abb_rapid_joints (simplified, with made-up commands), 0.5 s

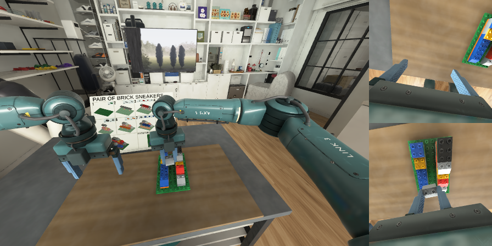R joints 97 15 -93 89 -83 89 67, 454 -8 112, -1 0 -100, 11 -99 0, 31. L joints 119 50 -110 116 -73 85 60, 401 200 151, 0 0 -100, -3 -100 0, 110. Torso joints 309. Base. Camera 119 -14 462, 85 -13 -50, -15 -99 0
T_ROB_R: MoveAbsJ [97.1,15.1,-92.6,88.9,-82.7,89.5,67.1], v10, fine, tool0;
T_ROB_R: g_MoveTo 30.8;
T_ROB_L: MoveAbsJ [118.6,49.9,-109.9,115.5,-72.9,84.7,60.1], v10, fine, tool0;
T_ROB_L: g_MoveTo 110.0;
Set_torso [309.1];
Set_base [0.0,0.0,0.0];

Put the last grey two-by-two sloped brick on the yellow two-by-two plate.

T_ROB_R: MoveAbsJ [93.0,8.9,-95.6,78.8,-86.2,85.7,71.2], v150, fine, tool0;
T_ROB_R: g_MoveTo 0.3;
T_ROB_L: MoveAbsJ [118.5,49.8,-110.0,115.4,-72.8,84.7,60.1], v10, fine, tool0;
Set_base [0.1,-0.1,0.0];
